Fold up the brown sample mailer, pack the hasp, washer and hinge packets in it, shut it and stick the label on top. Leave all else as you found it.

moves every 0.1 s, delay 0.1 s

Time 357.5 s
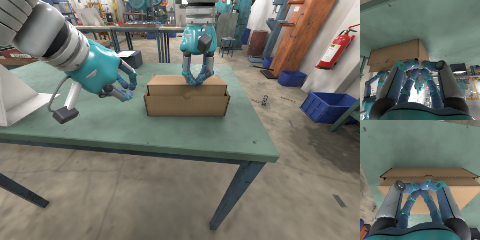C540 R512539334500600500429500570003t500491620i509500620m500508619r492500619e572485295 L469537319522577560413544475030t500523624i520500624m500480624r479500624e397456286 E500540

R499503500i508500504 L490491509492514509500t500515499
R499506499i508500504r493500504 L491491510490518510500i508500499m500492499r493500499
R499507498i508500503m500504502r495500502 L493492509489519511500t500501500
R499506497m500502501 L495492507489520512500m500499500
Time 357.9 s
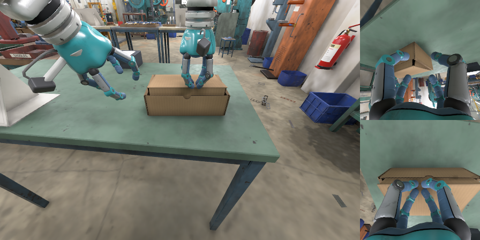C540 R511541335500600500429500570014t500486623i516500624m500513622r486500623e572487295 L465535323522587543404528493063t500538623i537500623m500462623r462500623e400441284 E500540

R500506497i501500500 L495493507489520512500t500499500i499500500m500501500r501500500
R500506497i498500499 L496493508490519511500i499500500e518486501
R500506496i497500499r498500501 L497495507490518511500e501508504
R499506496i497500499m500501501 L497496505489519512500e494522508
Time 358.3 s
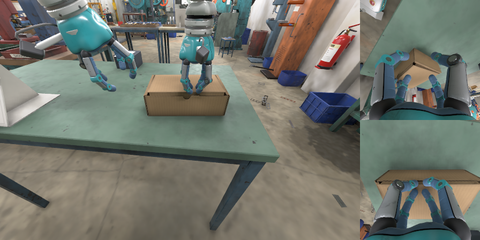C540 R511544334500600500429500570015t500486623i516500624m500514623r484500623e571488294 L464532326516596523402512518061t500537623i537500623m500463623r462500623e407435284 E500540

R499509495 L496496507486525515500t500499500m500501500r501500500
R499510494 L497494508484529517500
R500507495 L500496504488520511500
R500504497r501500500 L501497501495508504500
